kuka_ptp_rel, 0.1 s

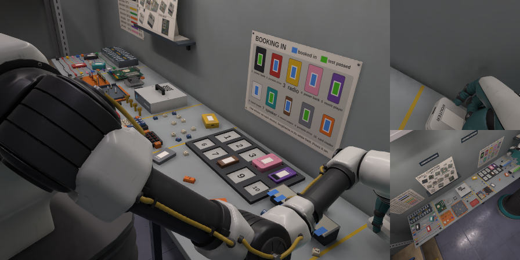R joints 34 26 65 11 -64 18, 591 -491 79, 2 -1 -100, 89 -45 2, 31, tips 15 16 124, 16 79 125, 6 44 66, -10 40 59, -21 40 53. Torso joints 376. Base. Camera -122 -474 634, 68 54 -49, 63 -78 1

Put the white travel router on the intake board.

PTP_REL {A1 -0.10, A2 -0.68, A3 1.59, A4 2.97, A5 -1.24, A6 -5.72}
GRIP(16.1)
SET_thumb({thumb_x -0.3, thumb_y -0.7, thumb_z 1.0})
SET_middle({middle_x 0.0, middle_y 0.0, middle_z -1.4})
SET_little({little_x -0.2, little_y 0.2, little_z -0.9})
